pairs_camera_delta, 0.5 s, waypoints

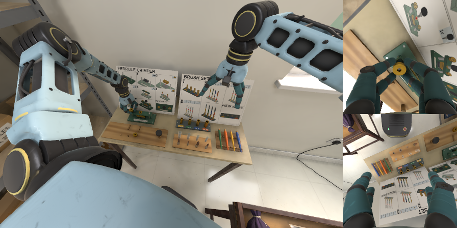R 184 -68 427, 0 62 78, -86 -40 32, 112, tips 19 -66 131, 19 66 131, -19 66 131, -19 -66 131. L -268 -29 761, 0 62 78, 70 -56 45, 15, tips 19 15 131, 19 -16 131, -19 -15 131, -19 15 131. Base. Camera 661, 0 -62 -78

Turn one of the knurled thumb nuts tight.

R: position x=+0 y=+0 z=+0 rotation rx=+0.1 ry=+0.0 rz=+0.0 | L: position x=+0 y=+0 z=+0 rotation rx=-0.2 ry=-0.1 rz=-0.2 grip=-11 thumb thumb_x=+0 thumb_y=-5 thumb_z=+0 index index_x=+0 index_y=+6 index_z=+0 middle middle_x=+0 middle_y=+5 middle_z=+0 ring ring_x=+0 ring_y=-5 ring_z=+0 | base forward=+0 left=+0 turn_left=+0.0
